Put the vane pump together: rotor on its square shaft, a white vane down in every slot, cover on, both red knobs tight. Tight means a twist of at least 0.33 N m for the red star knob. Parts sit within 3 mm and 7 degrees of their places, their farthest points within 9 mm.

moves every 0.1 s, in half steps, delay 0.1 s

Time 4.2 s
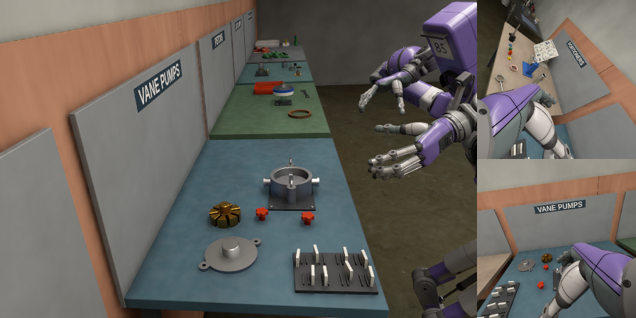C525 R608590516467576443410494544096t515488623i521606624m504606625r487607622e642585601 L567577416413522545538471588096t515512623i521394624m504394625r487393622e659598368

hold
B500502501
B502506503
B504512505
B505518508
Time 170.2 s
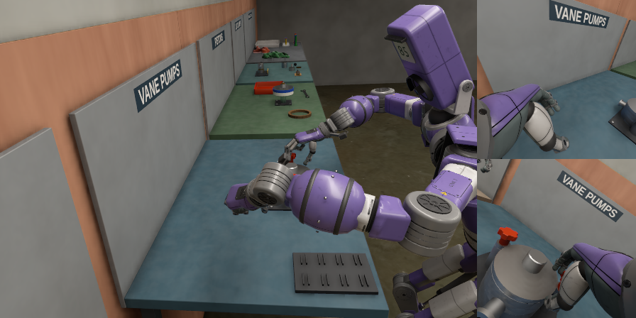C525 R547649560466594501406466501054t515513624i524580626m508585626r490540566e644611609 L501628446523582552591500459053t515487624i524419626m506419625r490460566e580603383

R486500546m499499500
R499500546m499494499
R510500548m499494499
R521498548
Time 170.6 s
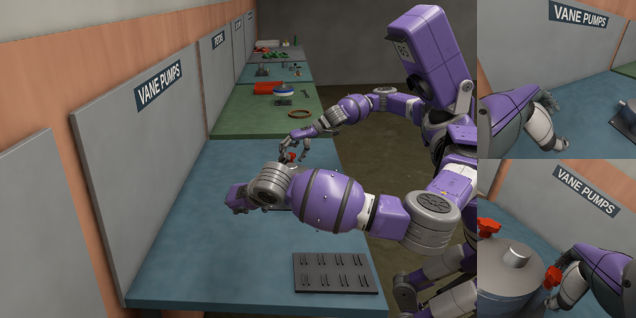C525 R546649570466594501406466501053t515513624i524582626m506582626r490540566e649611610 L501628446523582552591500459053t515487624i524419626m506419625r490460566e580603384

R517490531i499498499
R508480511
R495474495501496492500m500499500
R490476488503490484500i500501500
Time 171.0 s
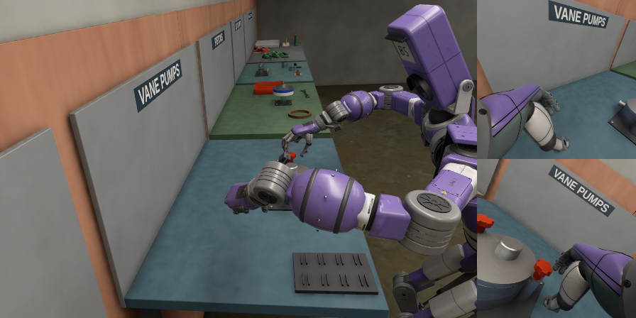C525 R548646574467594500406467501052t515513624i524580625m506581626r490540566e653609611 L501628446523582552591500459053t515487624i524419626m506419625r490460566e580603384

R485480481502484476500
R483486477503480472500
R480488474503480470500e439472486
R480490474503480470500e438468482
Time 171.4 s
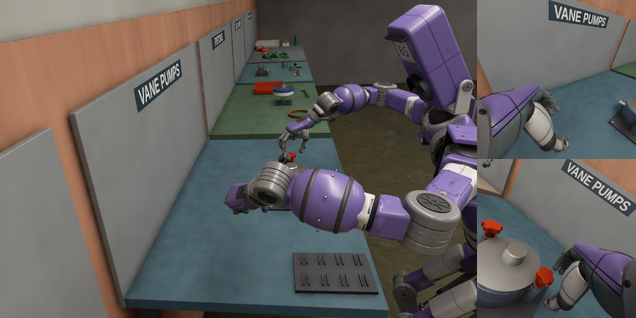C525 R545643570485599499402485488052t515513624i524580625m506580626r490540566e642604609 L501628446523582552591500459053t515487624i524419626m506419625r490460566e580603384

R483490477502482474500e444478481
R489492482501486480500
R496500489502492488500
R499498496
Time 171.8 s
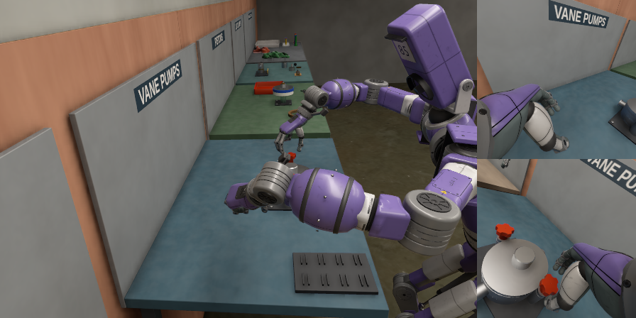C525 R543642566500600500402500478052t515513624i524580625m506580626r490540566e633601606 L501628446523582552591500459053t515487624i524419626m506419625r490460566e580602384

hold
hold
hold
R498500500500520500500
R498500500500544500500
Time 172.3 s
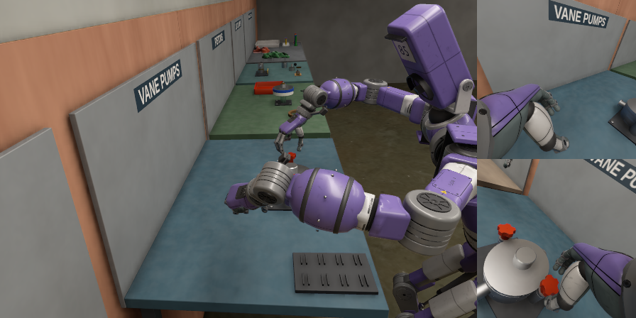C525 R543642566500600500402500479052t515513624i524580625m506580626r490540566e633601606 L501628446523582552591500459053t515487624i524419626m506419625r490460566e580602384

R500500498500564500500
R500502498500572500500
R498502500500568500500
R498502498500556500500
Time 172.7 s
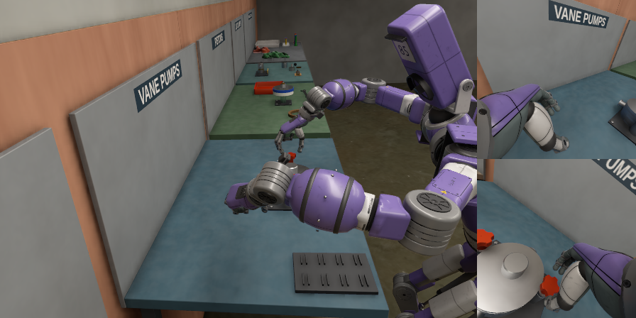C525 R543642566500600500403500523052t515513624i524580625m506580626r490540566e628599603 L501628446523582552591500459053t515487624i524419626m506419625r490460566e580602384

R500508500500532500500e483492491
R500518500t500503500i500497500m500497499
R500524502t500505500i500495500m500495499
R500522500500500500500m500495500
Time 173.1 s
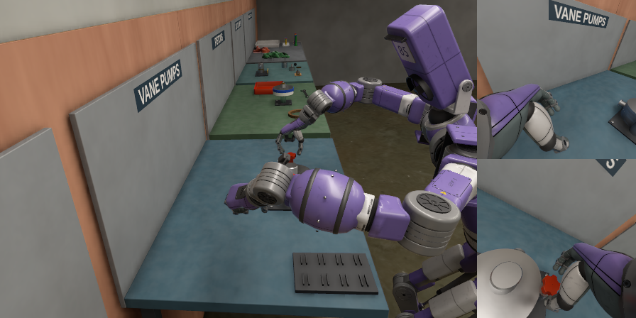C525 R543644566500600500409500542049t515514624i524579625m506579625r490540566e626599602 L501628446523582552591500459053t515487624i524419626m506419625r490460566e580603384

R500516500t500504500i500499500m500499500
Rt501516497i499493499m500493498r500500498
Rt500502500i500499500m500498500r499500500
Rt501512498i500495500m500494499r500500498
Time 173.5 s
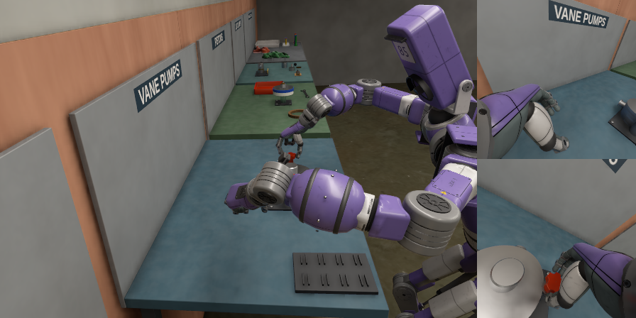C525 R543647566500600500409500542037t515521624i523573625m506573624r490540565e626600602 L501628446523582552591500459053t515487624i524419626m506419625r490460566e580603384

Rt502524494i499490499m500490498r500500497
R500500502t504539486i498482496m499483494
Rt504539484i498483495r500500497
Rt504542483i498480494m499480493r500500497
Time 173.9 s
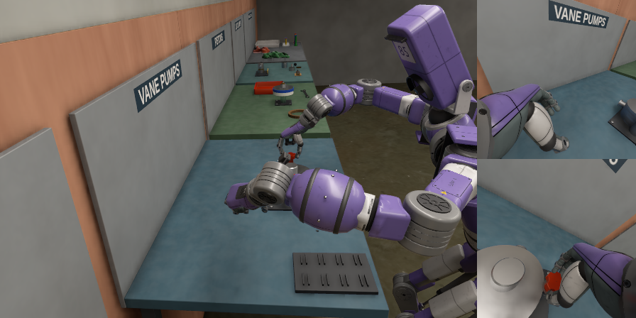C525 R543647566500600500409500542033t516523624i523571625m506571624r490540562e626600602 L501628446523582552591500459053t515487624i524419626m506419625r490460566e580603384

hold
Rm500479492r500501497
Ri498480494r500501497
hold
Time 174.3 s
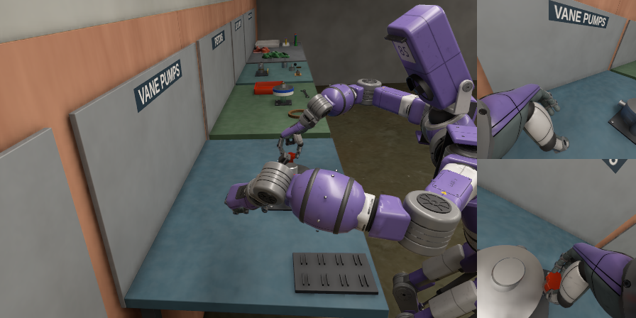C525 R543647566500600499409500542032t516523624i523570625m505570625r490541558e626600602 L501628446523582552591500459053t515487624i524419626m506419625r490460566e580603384

R500500502502502500500
R498500502502516500500t503542482m500480492r500501499
R498500502500532500500
R498500502500550500500
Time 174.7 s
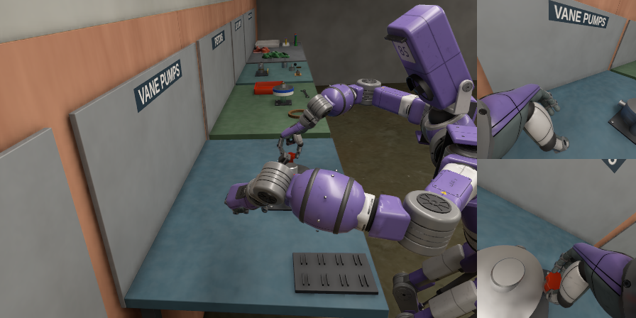C525 R543647566500600500412500548032t515523624i523570625m506570625r490542556e624600601 L501628446523582552591500459053t515487624i524419626m506419625r490460566e580603384

R498500502500564500500
R498500502500572500500
R500500502502570500500
R500500502502558500500
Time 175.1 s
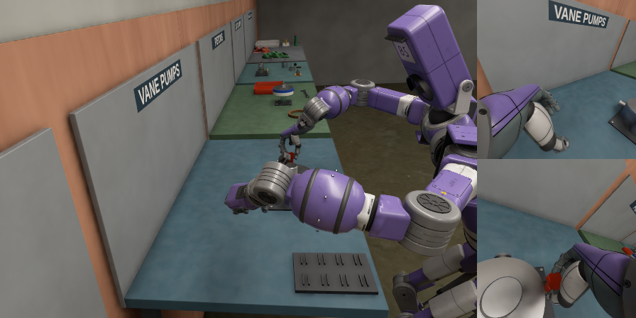C525 R543647566500600499442500582032t514523624i523569625m506570625r490542556e614599594 L501628446523582552591500459053t515487624i524419626m506419625r490460566e580603384

R500500502500544500500e470488473
R500500502500524500500
hold
hold
